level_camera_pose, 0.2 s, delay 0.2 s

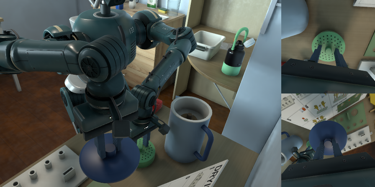R -48 365 314, 1 100 1, -82 1 -58, 26. L 27 583 511, 1 100 0, -76 1 -64, 42. Base. Camera 1387, 3 58 82, 100 -5 0
R488591328501600501418501442026 L507646378501600500424501436042 B500500500

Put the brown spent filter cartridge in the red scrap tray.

R488591328501600501418501442000 L507639378
